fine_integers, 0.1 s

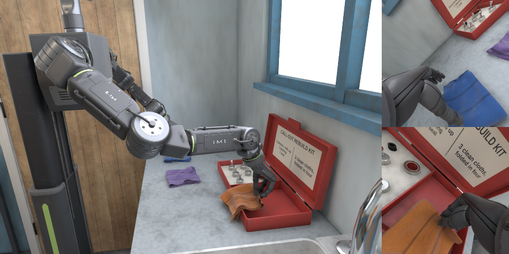R 612 -225 69, -24 0 -97, 97 0 -24, 0, tips 13 32 106, 17 45 106, 3 44 107, -10 39 102, -23 40 92. L 369 276 81, 0 0 -100, -100 -1 0, 81, tips 12 10 103, 18 -89 104, 3 -89 105, -11 -90 102, -23 -87 86. Base. Camera 348 -926 514, 8 96 -28, 99 -9 -5
61241,-22499,6876,-20916,-20959,2588,0,1268,3233,10600,1667,4454,10611,300,4400,10680,-1023,3889,10212,-2284,4023,9187,36887,27642,8139,22279,-22128,63,8060,1249,1050,10279,1760,-8933,10414,324,-8932,10518,-1065,-9012,10213,-2326,-8698,8624,0,0,0

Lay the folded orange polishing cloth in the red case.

62348,-22497,6595,-21029,-21079,2336,0,1638,6505,9010,1629,2605,9837,413,3327,10095,-1010,3915,10184,-2275,4019,9187,36885,27627,8140,22276,-22126,66,8060,1254,1065,10275,1754,-8944,10379,329,-8951,10515,-1055,-8993,10249,-2342,-8842,8585,6,-6,-1
